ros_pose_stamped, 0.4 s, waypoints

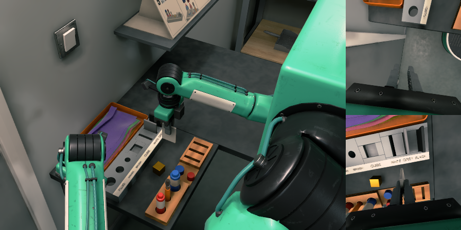R 484 -198 96, -1 -1 -100, 1 -100 1, 5. L 535 177 175, 26 -1 -96, -96 1 -26, 20. Base. Camera 102 526 947, 33 -64 -69, -88 -47 2
right_pose: {position: {x: 0.4835, y: -0.1980, z: 0.0957}, orientation: {x: 1.000, y: 0.003, z: -0.004, w: 0.005}}
right_gripper: {position: 0.0053}
left_pose: {position: {x: 0.5347, y: 0.1772, z: 0.1749}, orientation: {x: -0.695, y: 0.706, z: -0.097, w: 0.091}}
left_gripper: {position: 0.0201}
base: {forward: 0.0000, left: 0.0000, turn_left: 0.000}

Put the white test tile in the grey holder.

right_pose: {position: {x: 0.5339, y: -0.1836, z: 0.0913}, orientation: {x: 1.000, y: 0.003, z: -0.002, w: 0.005}}
right_gripper: {position: 0.0000}
left_pose: {position: {x: 0.5348, y: 0.1778, z: 0.1746}, orientation: {x: -0.695, y: 0.706, z: -0.097, w: 0.091}}
base: {forward: 0.0000, left: 0.0001, turn_left: 0.000}
